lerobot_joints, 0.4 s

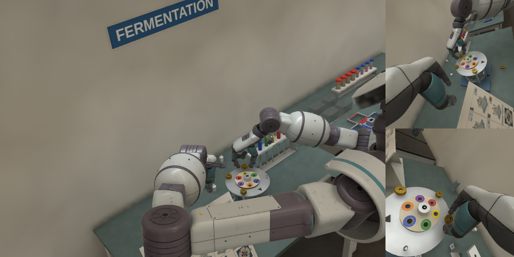R joints 53 29 -44 106 47 -76 6, 675 -17 213, 0 0 -100, 71 71 0, 20, tips 22 30 153, 23 86 155, 9 56 91. L joints 126 69 -123 121 90 -40 2, 582 247 328, -1 0 -100, -67 74 1, 18, tips 21 -31 153, 23 -85 155, 9 -54 93. Torso joints 543. Base. Camera -386 929 1378, 70 -46 -55, -61 -78 -12
{"right_j1.pos": 53.5, "right_j2.pos": 28.9, "right_j3.pos": -44.3, "right_j4.pos": 105.9, "right_j5.pos": 46.9, "right_j6.pos": -75.9, "right_j7.pos": 5.9, "right_grip.pos": 17, "right_thumb_x.pos": 21.7, "right_thumb_y.pos": 30.4, "right_thumb_z.pos": 153.2, "right_index_x.pos": 22.6, "right_index_y.pos": 85.8, "right_index_z.pos": 155.2, "right_middle_x.pos": 8.8, "right_middle_y.pos": 55.6, "right_middle_z.pos": 90.6, "left_j1.pos": 125.7, "left_j2.pos": 69.4, "left_j3.pos": -122.9, "left_j4.pos": 121.1, "left_j5.pos": 90.0, "left_j6.pos": -39.6, "left_j7.pos": 1.9, "left_grip.pos": 16, "left_thumb_x.pos": 21.2, "left_thumb_y.pos": -30.8, "left_thumb_z.pos": 153.1, "left_index_x.pos": 22.7, "left_index_y.pos": -85.3, "left_index_z.pos": 154.9, "left_middle_x.pos": 8.6, "left_middle_y.pos": -54.0, "left_middle_z.pos": 93.0, "t1.pos": 542.9, "forward.pos": 0.0, "left.pos": 0.0, "turn_left.pos": 0.0}

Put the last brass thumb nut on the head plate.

{"right_j1.pos": 54.5, "right_j2.pos": 29.5, "right_j3.pos": -43.4, "right_j4.pos": 108.2, "right_j5.pos": 49.1, "right_j6.pos": -77.9, "right_j7.pos": 6.1, "right_grip.pos": 18, "right_thumb_x.pos": 21.7, "right_thumb_y.pos": 28.4, "right_thumb_z.pos": 153.2, "right_index_x.pos": 22.6, "right_index_y.pos": 87.8, "right_index_z.pos": 154.2, "right_middle_x.pos": 8.8, "right_middle_y.pos": 54.3, "right_middle_z.pos": 92.3, "left_j1.pos": 125.7, "left_j2.pos": 69.4, "left_j3.pos": -122.9, "left_j4.pos": 121.2, "left_j5.pos": 90.0, "left_j6.pos": -39.6, "left_j7.pos": 2.0, "left_grip.pos": 15, "left_thumb_x.pos": 21.5, "left_thumb_y.pos": -30.8, "left_thumb_z.pos": 153.1, "left_index_x.pos": 22.6, "left_index_y.pos": -85.1, "left_index_z.pos": 154.9, "left_middle_x.pos": 8.6, "left_middle_y.pos": -54.1, "left_middle_z.pos": 93.2, "t1.pos": 542.9, "forward.pos": 0.0, "left.pos": 0.1, "turn_left.pos": 0.0}
